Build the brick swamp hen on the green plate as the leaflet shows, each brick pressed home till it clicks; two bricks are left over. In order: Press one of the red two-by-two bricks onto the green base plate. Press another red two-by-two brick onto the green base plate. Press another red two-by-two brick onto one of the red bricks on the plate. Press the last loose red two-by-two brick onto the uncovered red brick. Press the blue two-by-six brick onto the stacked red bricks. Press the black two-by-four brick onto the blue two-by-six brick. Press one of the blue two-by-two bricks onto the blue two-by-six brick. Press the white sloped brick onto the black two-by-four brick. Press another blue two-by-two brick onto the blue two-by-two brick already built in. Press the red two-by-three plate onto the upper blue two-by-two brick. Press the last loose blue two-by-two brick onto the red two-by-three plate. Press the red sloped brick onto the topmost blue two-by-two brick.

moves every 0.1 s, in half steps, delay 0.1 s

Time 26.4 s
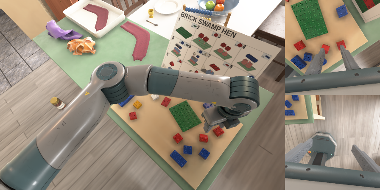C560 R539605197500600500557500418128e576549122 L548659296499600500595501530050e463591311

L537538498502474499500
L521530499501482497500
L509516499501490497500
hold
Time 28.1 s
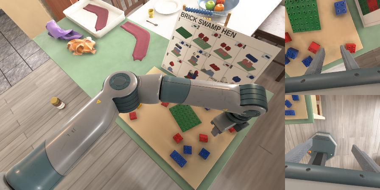C560 R539604196500600500557500418128e576549121 L555667295500600500589500545050e470595306

L540490510500510500500
L556490514500514500500
L563492517500514500500
L559496515502514499500
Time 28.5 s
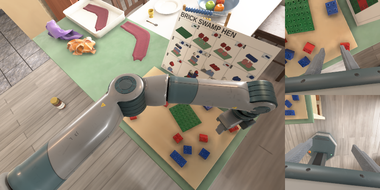C560 R539604196500600500557500418128e576549121 L561666297500600500591501540050e476594301

L542504511502512499500
L523508507
L509508504502504499500
hold
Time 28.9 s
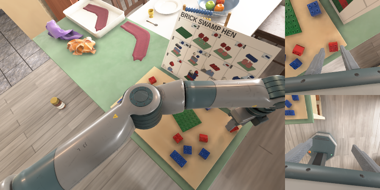C560 R539605196500600500557500418128e576549121 L570666299499600500594501534050e486594292

hold
hold
L497506499
L497516499
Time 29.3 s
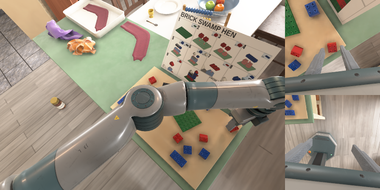C560 R539604196500600500557500418128e576549121 L571667300499600500594500533050e486594291

L496524498
L496526498
L497522499
L497516499
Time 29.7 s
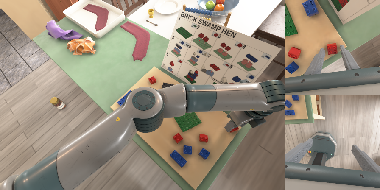C560 R539605196500600500557500418128e576549121 L571671300500600500594500533050e486596291

L497508499
hold
hold
L497498499500500500460
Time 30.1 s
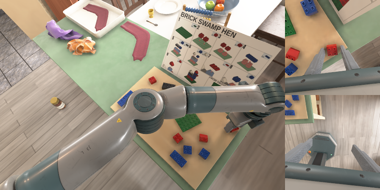C560 R539605196500600500557500418128e576549121 L571673300499600500594500533050e486598290

L497498499500500500460
L496498498500500500464
hold
hold
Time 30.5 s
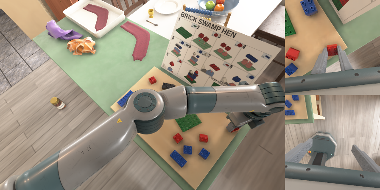C560 R539605196500600500557500418128e576549121 L571673300499600500594501533030e487598290

hold
hold
L497484499
L494468502
L477448505
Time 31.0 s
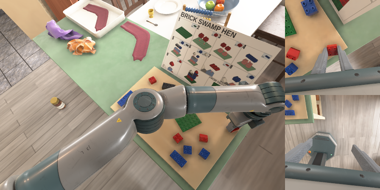C560 R539605196500600500557500418128e576549121 L571672300499600500594501533031e486597290

L455438507499498498500
L426450514499494498500
L400472518
L385496523498492501500
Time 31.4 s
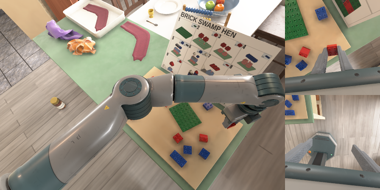C560 R539605196500600500557500418128e576549121 L562663302501600501594499535031e478593299

L380506524498492501500
L382512523498492501500
L387514520498494504500
L400516518498494504500
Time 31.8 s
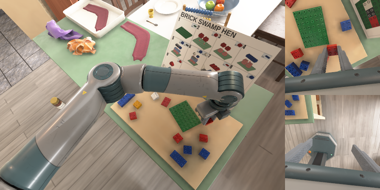C560 R539604196500600500557500418128e576549121 L542664306501600501592498539031e458594314

L417518515499494503500
L441520511
L463520505
L482512502
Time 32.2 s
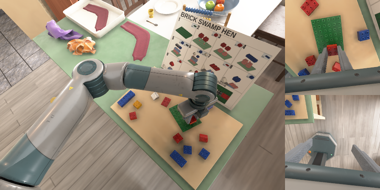C560 R538604197500600500557500418128e576549121 L528668309500600501591500542031e444595320

hold
hold
hold
L498502497
L496506498499498498500
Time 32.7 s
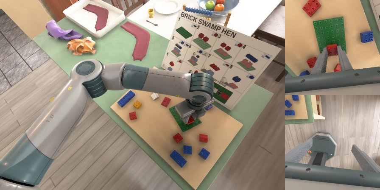C560 R539604196500600500557500418128e576549121 L527669309500600501591500542031e443596321

L496508498
L497506499
L499508498
L499508498
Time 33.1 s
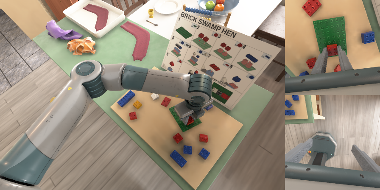C560 R538604197500600500557500418128e576549121 L526671309500600500591500542031e442597321

L499510498
L499514498
L499518498
L499520498
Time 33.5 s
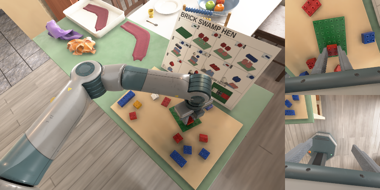C560 R538604196500600500557500418128e576549122 L526671309501600500591500542031e442597321

R500500500 L499516498
L499508498
hold
hold
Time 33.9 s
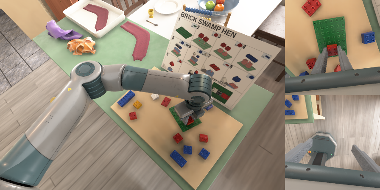C560 R538605196500600500557500418128e576549122 L526671309500600500591500542031e442598321

hold
L499498498
L499492498
hold
L500492496
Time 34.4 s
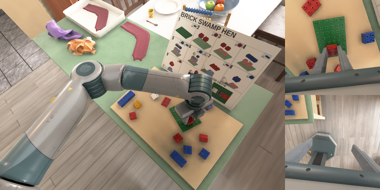C560 R539605197500600500557500418128e576549121 L526671309500600500591500542031e442597321

L500498496
L501504497
L499508498
L499510498
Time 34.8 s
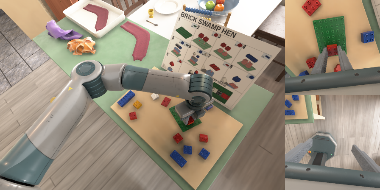C560 R538604196500600500557500418128e576549121 L527670309500600500591500542031e442597321

L497510499
L497514499
L497520499
L497522499
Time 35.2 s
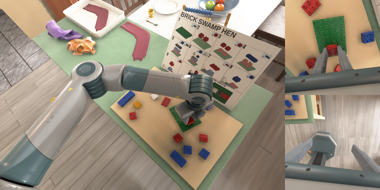C560 R538604196500600500557500418128e576549121 L527671309500600501591499542031e442597320

L497516499
L497504499e504496500
L497498499
hold
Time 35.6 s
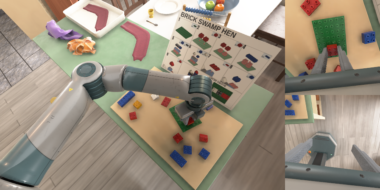C560 R538605196500600500557500418128e576549122 L527672309500600500591500542031e442598320

hold
L497498499501500502514
hold
hold
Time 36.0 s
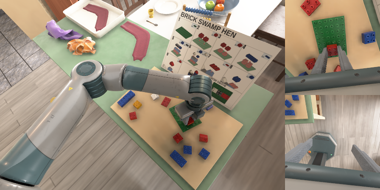C560 R538605196500600500557500418128e576549121 L527672309500600500591500542030e442597321

L499498498500500500500
L499496498
L499482498
L497466495
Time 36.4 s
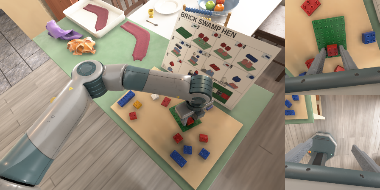C560 R538605196500600500557500418128e576549121 L527672309500600500591500542044e443597321

L485444481500494500500
L471432462500488500500
L452444436500484500500
L439470418500482500500
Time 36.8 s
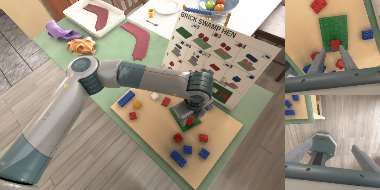C560 R539605196500600500557500418128e576549121 L524662305500600500589500546044e441593322

L440504420500482500500
L450526432498484501500
L468536457498490501500
L483534477498494501500
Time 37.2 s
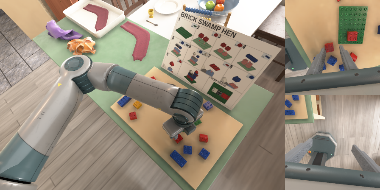C560 R538604196500600500557500418128e576549121 L514663292501600501583499556044e435593323

L493522493498496501500
hold
hold
hold
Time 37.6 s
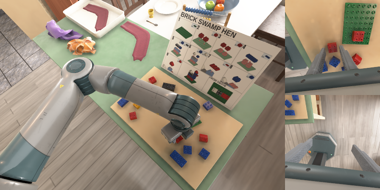C560 R538605196500600500557500418128e576549121 L513667290500600500582500557044e434596323

L499506498
L501516497
L500526496
L498528497
L499524498
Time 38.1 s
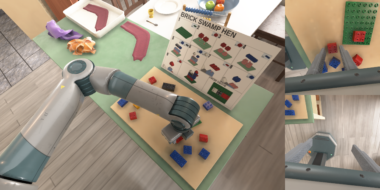C560 R538605196500600500557500418128e576549121 L513669290500600500582500557044e435597323

L500516500
L499508498
hold
hold
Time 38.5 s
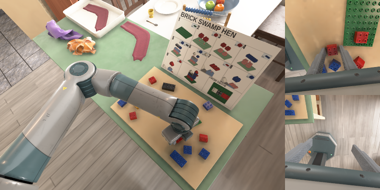C560 R538605196500600500557500418128e576549121 L513673290500600500582500557044e435599323

L499498498500500500460
L499498498500500500460
L499498498500500500463
hold
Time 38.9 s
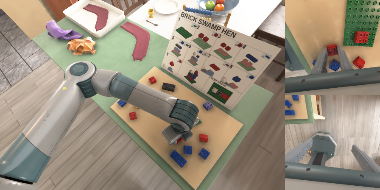C560 R538605196500600500557500418128e576549121 L513673290500600500582500557031e435599323

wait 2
L499484498
L499466503
L505442518502502499500
L511428540500506500500
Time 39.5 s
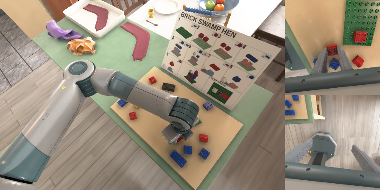C560 R539605196500600500557500418128e576549121 L513670290500600500582500557030e434598323

L519432571500510500500
L527450594500514500500e506468501
L529478609500514500500e509480499
L531500608502516499500
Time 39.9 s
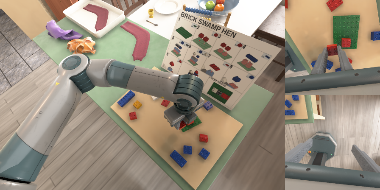C560 R538605196500600500557500418128e576549121 L517659304500600499586501552030e434592324

L524530587502514499500
L516550559504512500500
L508552531503508501500
L503540512502506499500
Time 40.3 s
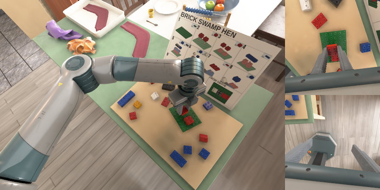C560 R538605197500600500557500418128e576549121 L521665319499600499590501544030e436593323

L499522503
hold
hold
hold
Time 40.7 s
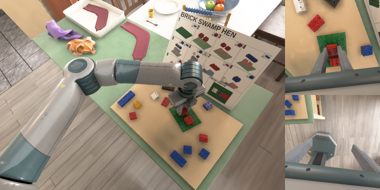C560 R538605196500600500557500418128e576549121 L521669320500600500590500543030e436595323

hold
hold
hold
L501496497
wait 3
L499502498
L499506498
